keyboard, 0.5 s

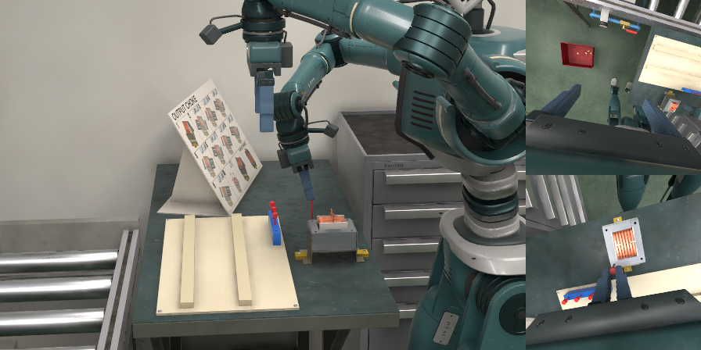R 97 652 1840, 26 97 2, 7 0 -100, 10. L -2 346 1354, 0 100 0, -7 0 100, 110. Base. Camera 788, 0 31 95, 100 1 0

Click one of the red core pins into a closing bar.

R> d1 f4 w1 k2 x10
